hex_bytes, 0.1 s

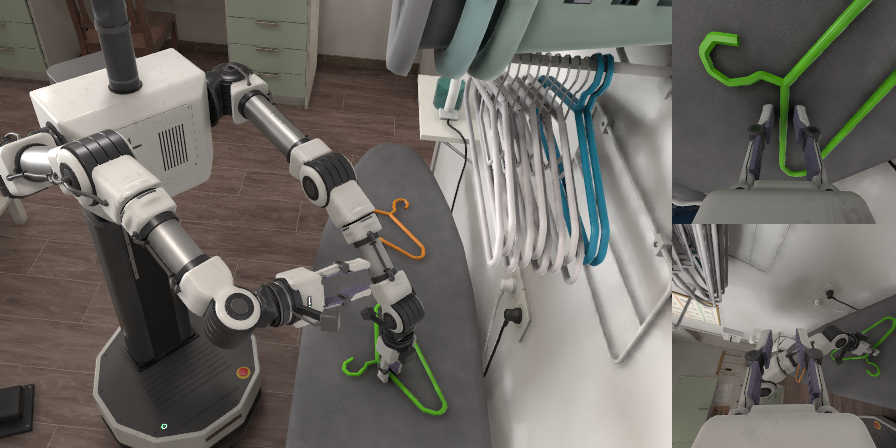R 79 694 601, 82 19 54, 11 87 -48, 30. L 197 1167 734, 0 100 0, 79 0 62, 26. Camera 2043, 4 69 72, 100 -6 0

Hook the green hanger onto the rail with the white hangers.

800800801800800800AEF800801800800800800FFF
